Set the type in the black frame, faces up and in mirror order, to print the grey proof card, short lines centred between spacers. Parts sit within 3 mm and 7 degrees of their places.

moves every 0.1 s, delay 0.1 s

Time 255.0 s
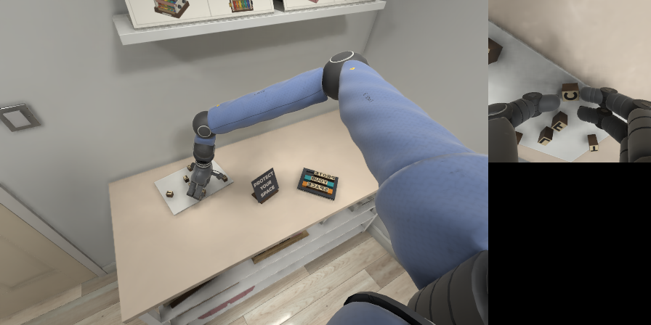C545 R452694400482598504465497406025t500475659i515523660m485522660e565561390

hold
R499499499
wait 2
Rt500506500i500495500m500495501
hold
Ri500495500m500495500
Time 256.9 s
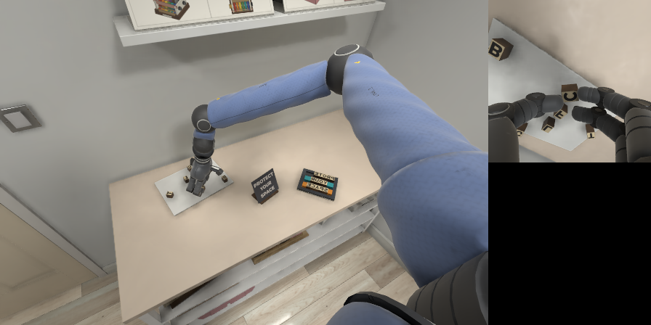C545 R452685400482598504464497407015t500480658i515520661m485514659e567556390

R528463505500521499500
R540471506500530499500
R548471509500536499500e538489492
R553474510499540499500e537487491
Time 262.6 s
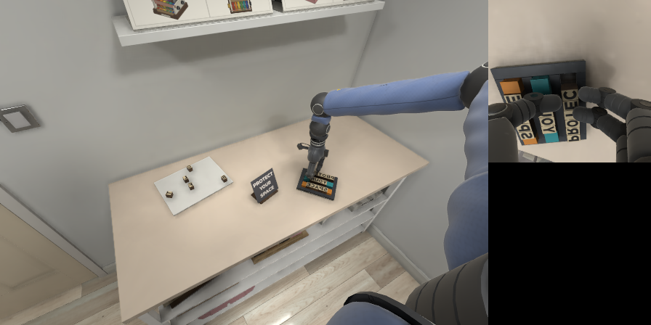C545 R581695428512599498552495585020t500477658i515522661m485516659e636555362

Rm500503501
R499497498
R499495498
R499491499
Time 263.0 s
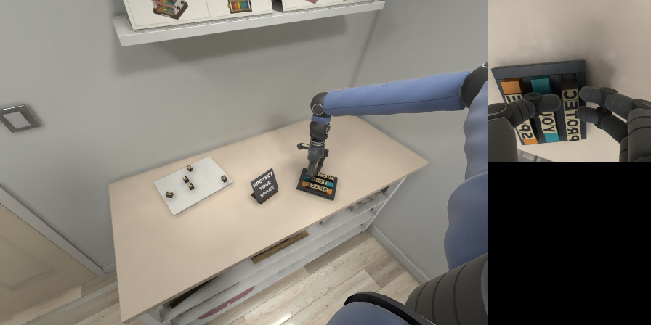C545 R581695428512599498552495585024t500476659i515523661m485522660e636555362

R500487499
R497477498500499500500
R491462497500498500500e502486498
R480455495500495500500e498481501
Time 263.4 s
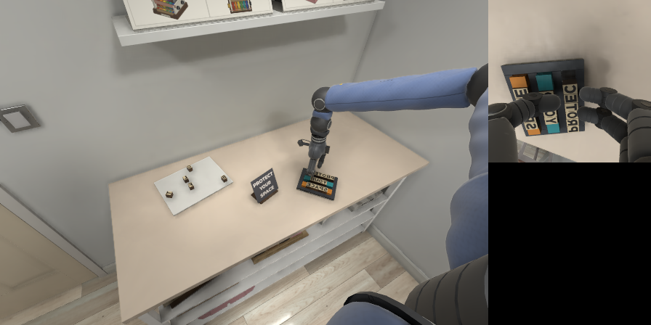C545 R580688428512599499551495586024t500476659i515523661m485522660e638553360

R469459493499491499500e489483508
R458465492499487499500e482486513
R449467491499484499500e475484517
R445468489499482499500
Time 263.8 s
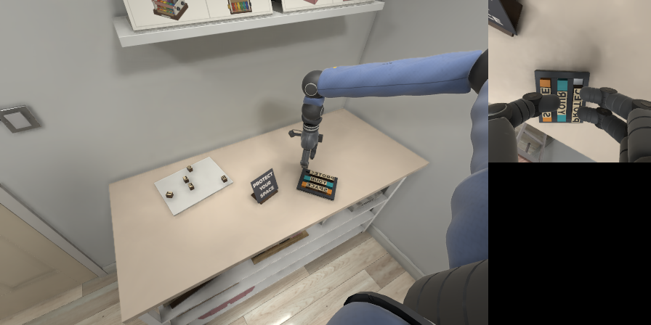C545 R566672426512599500538495593024t500476659i515523661m485522660e635545363

R443469489499482499500
R443476488499482499500e464480520
R444483488499482499500e457474521
R444489489499483499500e457480520
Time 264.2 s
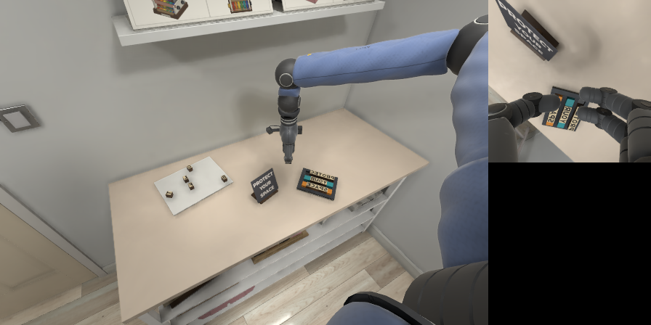C545 R543660421514599503511495599024t500476659i515523661m485522660e622537370

R444494489499483499500e459492519
R444498489500482500500e458498518
R444499488500482500500e457500517
R444501488500482500500e455501516
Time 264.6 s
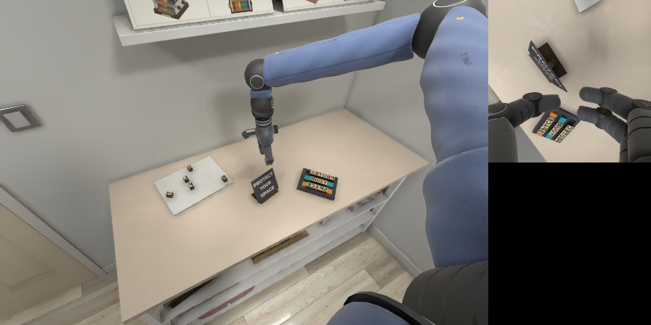C545 R520659417514599506485496599024t500476659i515523661m485522660e604531379

R444504488500482500500e453503515
R444510489500483499500e452506514
R444517489500483499500e450511513
R444520488500482500500e450513511
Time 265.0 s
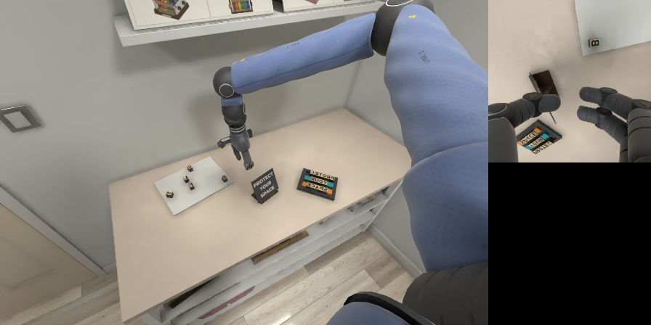C545 R496663413513599509461497592024t500476659i515523661m485522660e583531385

R444516489501482500500e451510508
R444513489501482500500e451508506
R445514488501482500500
R444515488501482500500
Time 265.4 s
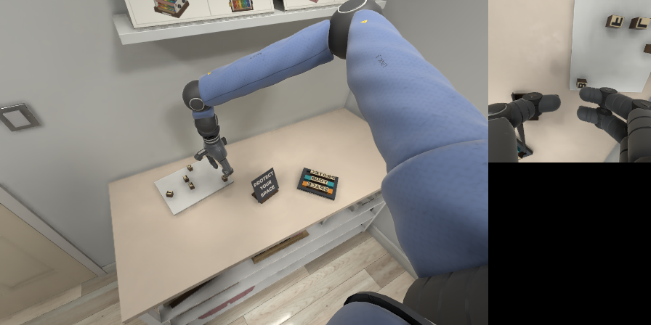C545 R473670409511599513438497578024t500476659i515523661m485522660e561534389

R445517489501483500500e451515501
R444517489500483500500e448512498
R444516488501482500500e452518497
R445515488501482500500e456522496
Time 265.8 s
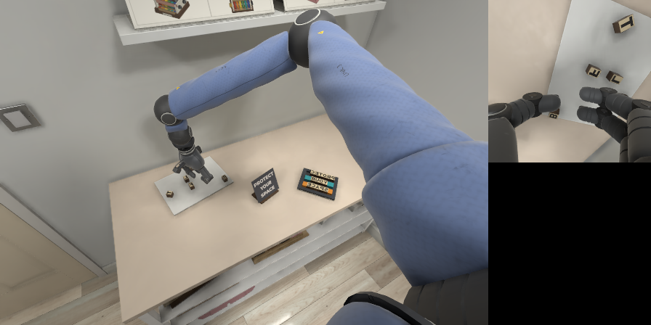C545 R449677404509598515420498560024t500476659i515523661m485522660e539539389

R445514489501482500500e456520494
R448513490501483500500e457515492
R454513490501485500500e461512491
R465512492501489501500e469511492
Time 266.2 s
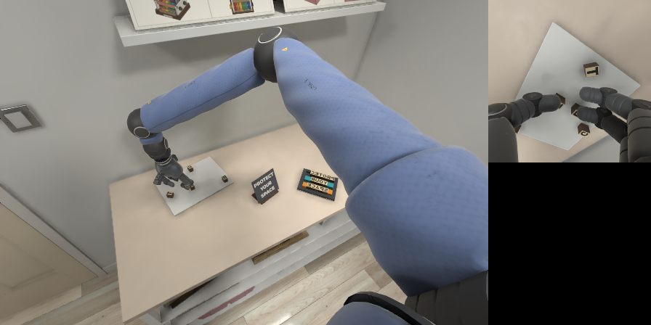C545 R427685400505598517407498537024t500476659i515523661m485522660e519547387

R475511494501492501500
R485509497501495501500
R493507498
R497503499
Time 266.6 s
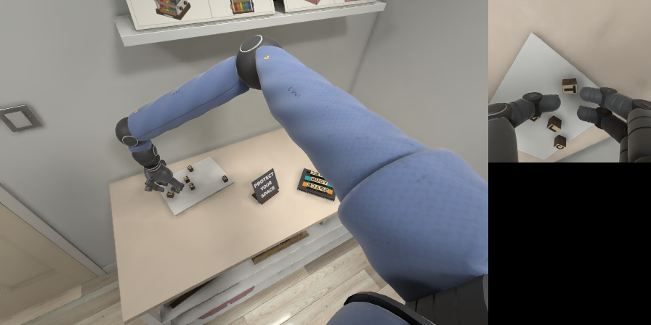C545 R418690399503598519404498527024t500476659i515523661m485522660e509550384

R498500499500499500500
hold
hold
hold
R501502499
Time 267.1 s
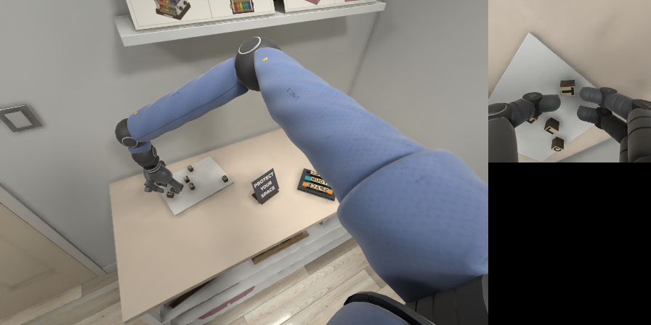C545 R417691399503598519404498526024t500476659i515523661m485522660e508551384

R503506500
R502508500
R501507500
R500505499
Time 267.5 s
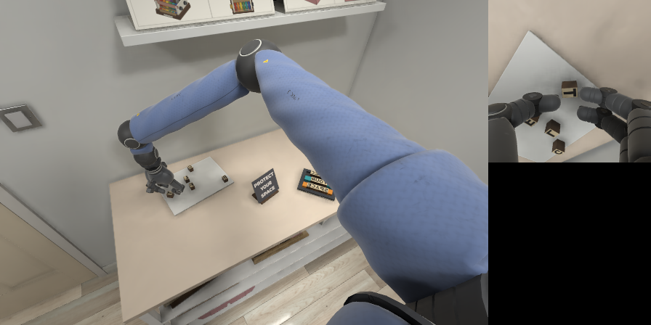C545 R418693399503598519404498526024t500476659i515523661m485522660e509553384

R500503498
R500501498
hold
hold
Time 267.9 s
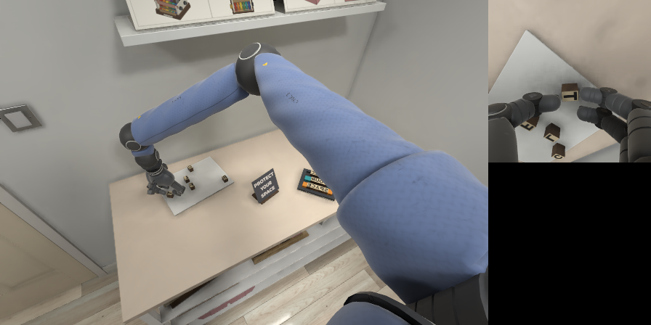C545 R418695399503598519404498526024t500476659i515523661m485522660e509555384

R499499499
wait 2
Rt500505500i500495499m500496500
Rt500506500m500495500
Ri500495500m500495500
Rt500499500i500499500m500499500
